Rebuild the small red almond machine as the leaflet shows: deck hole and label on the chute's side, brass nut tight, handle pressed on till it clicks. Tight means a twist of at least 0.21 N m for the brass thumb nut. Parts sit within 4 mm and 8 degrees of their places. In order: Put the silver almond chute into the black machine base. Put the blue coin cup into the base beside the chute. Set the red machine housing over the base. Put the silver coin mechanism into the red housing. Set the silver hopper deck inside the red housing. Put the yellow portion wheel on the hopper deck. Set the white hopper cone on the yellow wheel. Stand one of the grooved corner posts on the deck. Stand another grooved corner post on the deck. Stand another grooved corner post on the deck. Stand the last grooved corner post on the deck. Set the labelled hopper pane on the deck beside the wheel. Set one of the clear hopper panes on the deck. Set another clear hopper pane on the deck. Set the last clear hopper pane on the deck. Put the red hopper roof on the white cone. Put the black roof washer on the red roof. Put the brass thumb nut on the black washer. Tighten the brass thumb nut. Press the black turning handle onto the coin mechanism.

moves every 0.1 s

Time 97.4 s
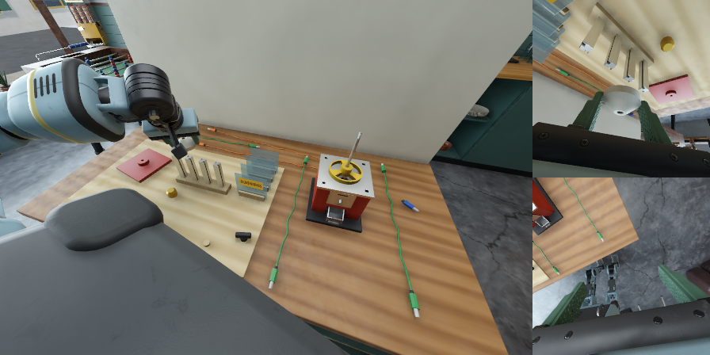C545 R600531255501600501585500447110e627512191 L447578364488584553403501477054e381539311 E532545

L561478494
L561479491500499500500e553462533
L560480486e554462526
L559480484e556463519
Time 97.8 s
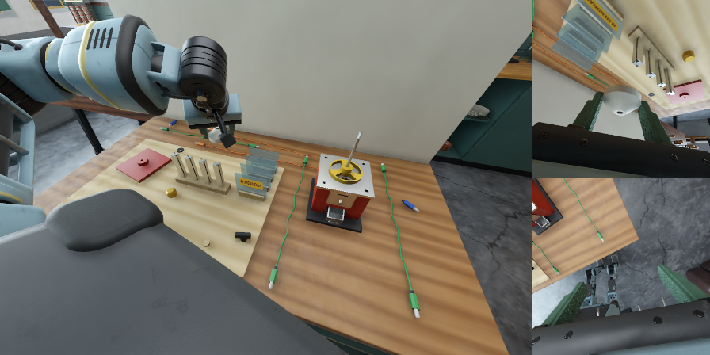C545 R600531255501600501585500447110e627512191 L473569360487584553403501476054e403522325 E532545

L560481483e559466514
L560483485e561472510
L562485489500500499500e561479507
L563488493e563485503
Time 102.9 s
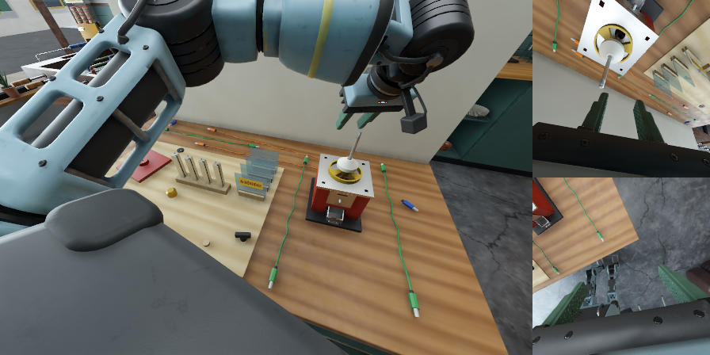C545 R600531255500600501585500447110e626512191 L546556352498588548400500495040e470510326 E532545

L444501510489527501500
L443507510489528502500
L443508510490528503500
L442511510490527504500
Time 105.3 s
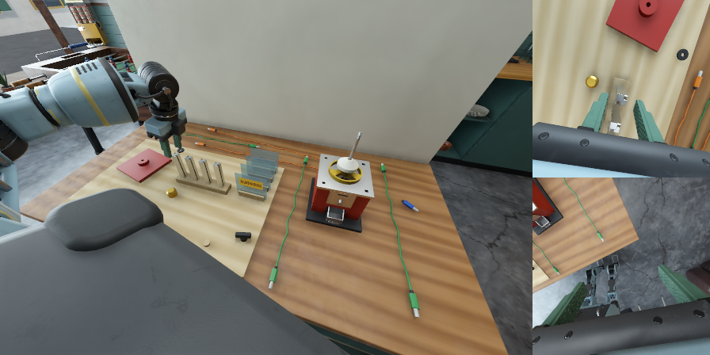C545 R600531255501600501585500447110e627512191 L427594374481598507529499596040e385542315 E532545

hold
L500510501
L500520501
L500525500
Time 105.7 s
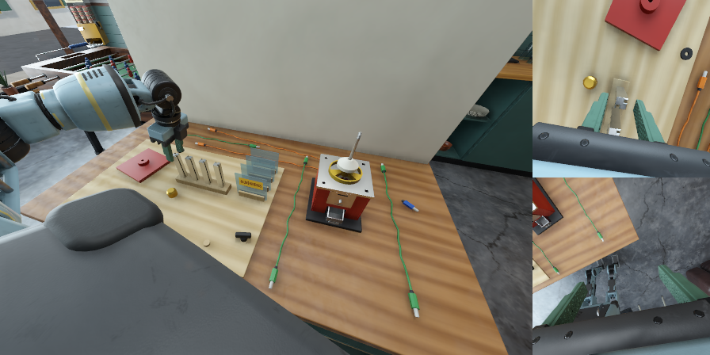C545 R600531255501600501585500447110e627512191 L427600374481598507529499596040e385542315 E532545

L500523500
L500514500
hold
L500500500
L500500500500500500460
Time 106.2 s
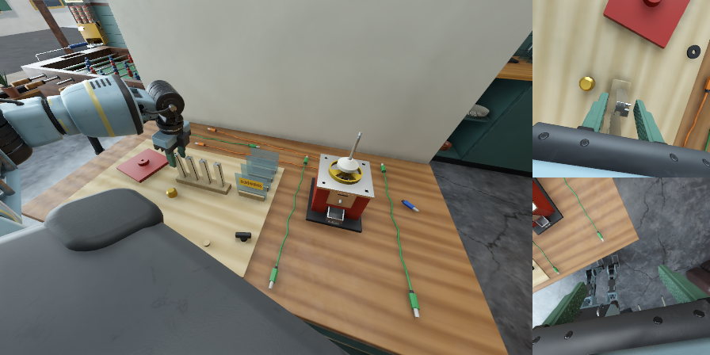C545 R600531255501600501585500447110e627512191 L427604374481598507529499596040e385543315 E532545

hold
hold
hold
hold
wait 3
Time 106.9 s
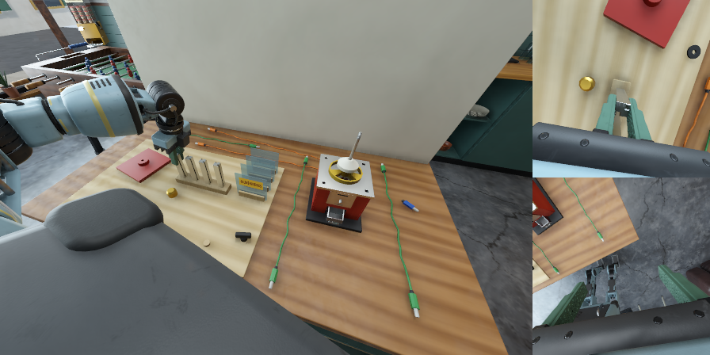C545 R600531255501600501585500447110e627512191 L427605374481598507529499596018e385543315 E532545

L500484500
L500467500
L501456500
L500453500e501489501
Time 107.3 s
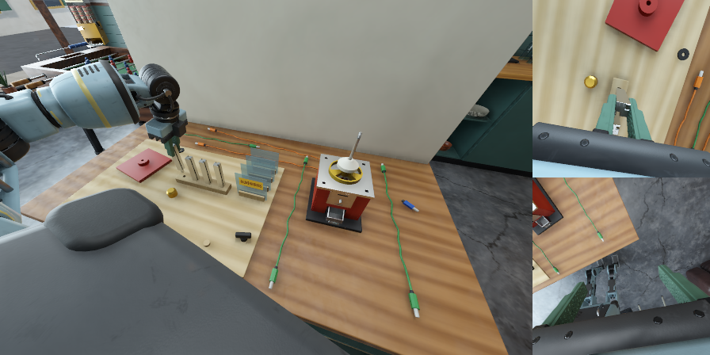C545 R600531255501600501585500447110e627512191 L427593374481598507529499596018e385542315 E532545

L500451500e502487503
L500452500e505488504
L500459500500500501500e506491505
L500465500e506491504
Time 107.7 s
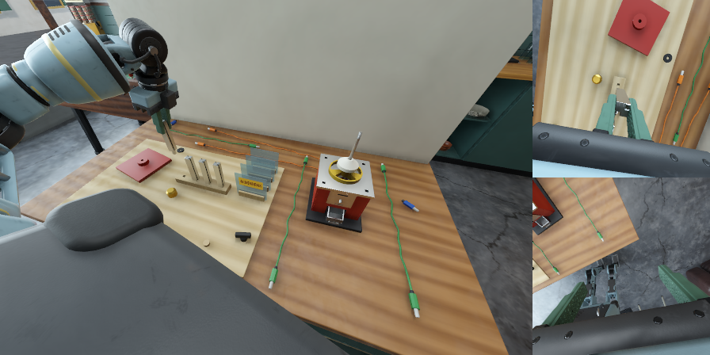C545 R600531255501600501585500447110e627512191 L427573374481598507530499596018e386537316 E532545

L500480500e505493502
hold
L500500500
hold
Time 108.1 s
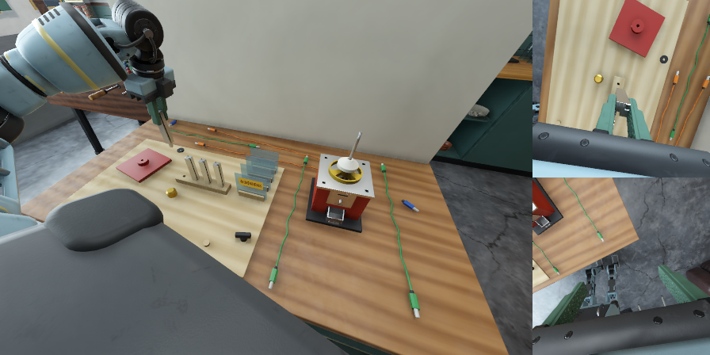C545 R600531255501600501585500447110e627512191 L427568374481598507530499596018e387535316 E532545

B500500499
B499504489
B497509473
B495515455
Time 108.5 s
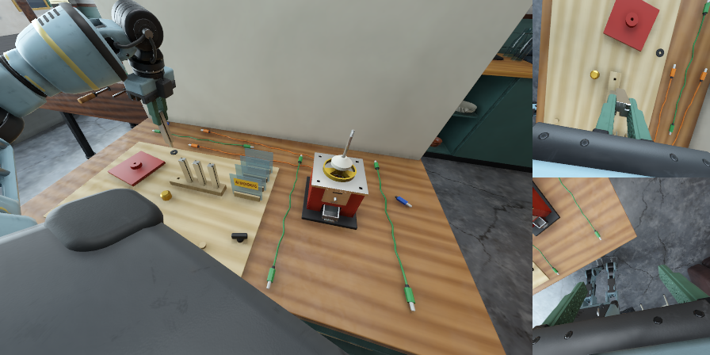C545 R600531255500600501585500447110e627512193 L427568374481598507530499596018e386535314 E532545

B493519444
B493521439
B493520443
B495516454
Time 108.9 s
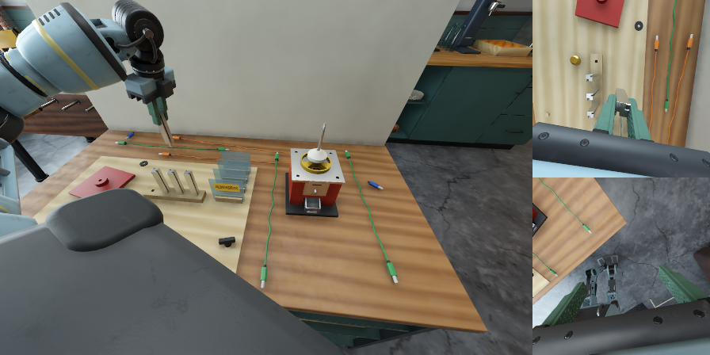C545 R600531255501600501585500447110e628512193 L427568374481598507530499596018e387535314 E532545

B497510471
hold
hold
hold
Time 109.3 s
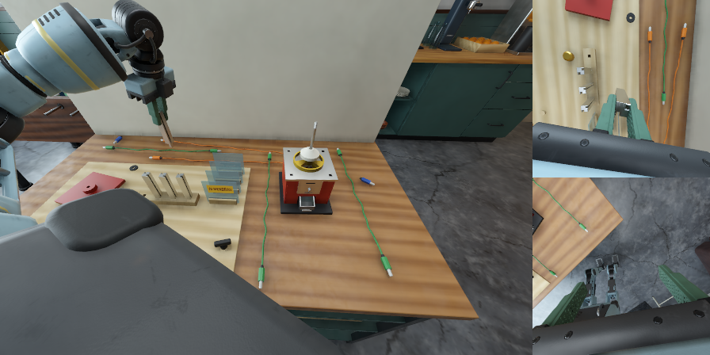C545 R600531255501600501585500447110e626512191 L427568374481598507530499596018e387535316 E532545

hold
hold
L508489503500493500500
L519479507500485500500
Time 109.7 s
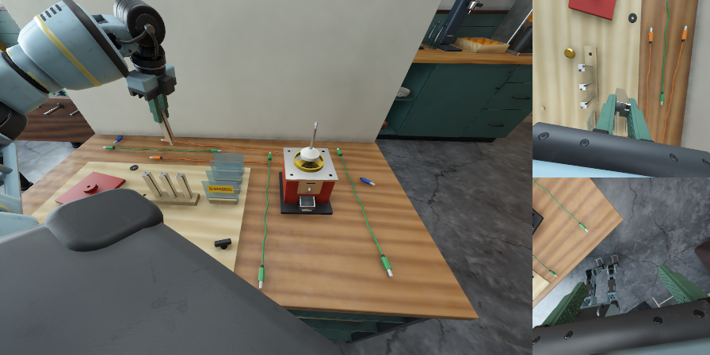C545 R600531255501600501585500447110e627512191 L430565375481598505523499597018e389534317 E532545

L532483511500476500500
L540496514500469500500
L544503514500465500500e543484522
L545503513500465500500e545479519
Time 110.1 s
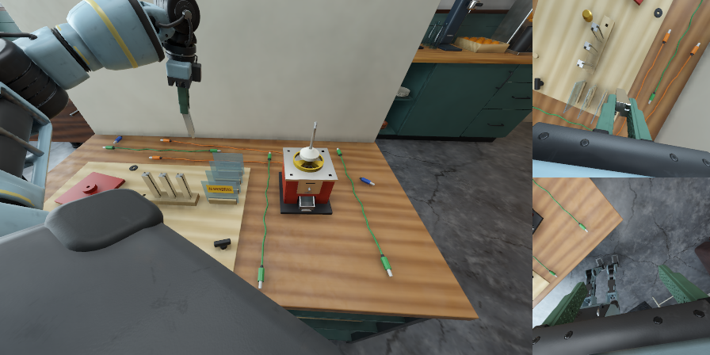C545 R600531255501600501585500447110e627512191 L446563380481598495477500597018e404527327 E532545

L546501512501465500500e546481516
L547502511501465500500e547487514
L547504510500465500500
L547502510500465500500
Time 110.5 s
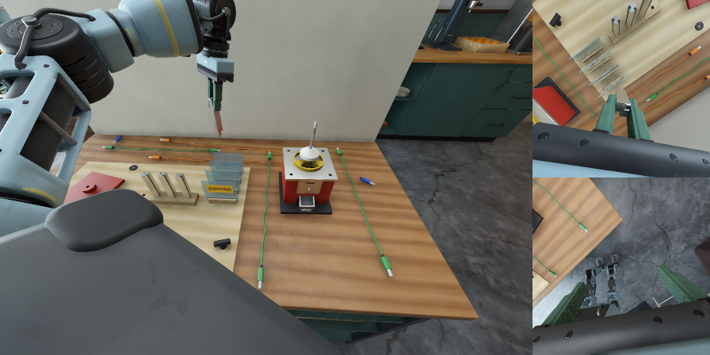C545 R599531255501600501585500447110e626512191 L466563385486598485431501573018e424521333 E532545

L547502508501465500500
L547503505501465500500
L548503503501465500500
L548503502500465500500
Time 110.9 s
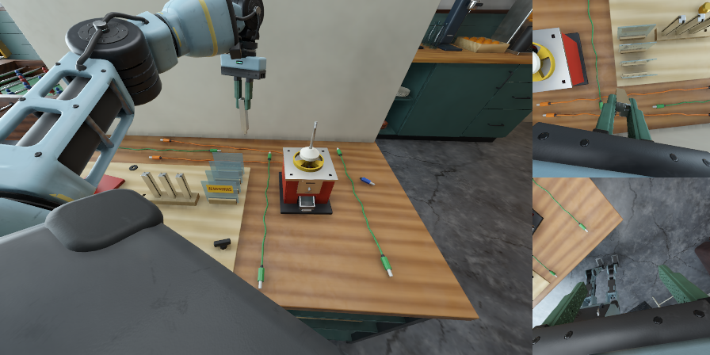C545 R599531255501600501585500447110e626512191 L487564387495598481404501529018e444523335 E532545

L547503501500465500500
L545502500500465500500
L544502498500465500500
L544503496500464500500
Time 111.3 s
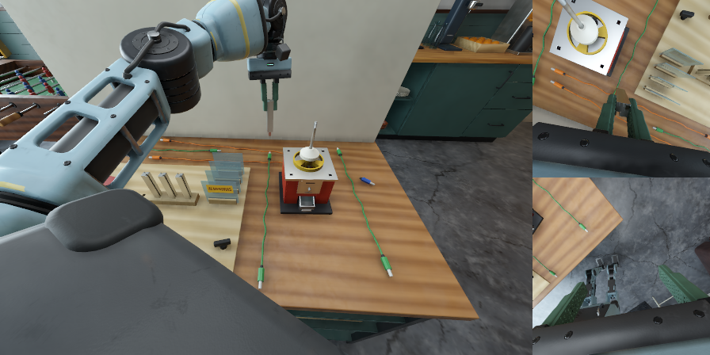C545 R599531255501600501585500447110e626512191 L506565387506598480403501477018e462525334 E532545

L543502494500465500500
L542502493500465500500
L541502492501465500500
L539503492500464500500
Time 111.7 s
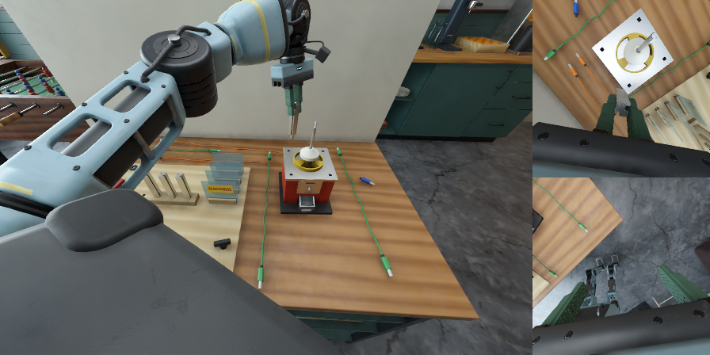C545 R599531255501600501585500447110e626512191 L524566384515598485427501431018e469526332 E532545

L538502491500464500500
L537503490500465500500
L536502490500465500500e509494494
L534503490500465500500e512493493
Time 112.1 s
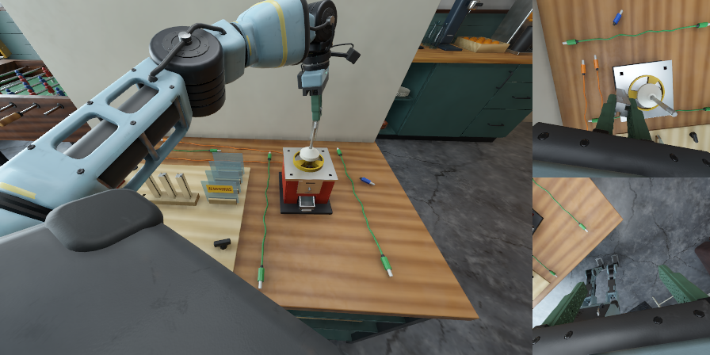C545 R599531255501600501585500447110e627512191 L540567380521598494472501404018e473525330 E532545

L528507491500470500500
L521511493500477500500
L511509497500487500500
L504503499
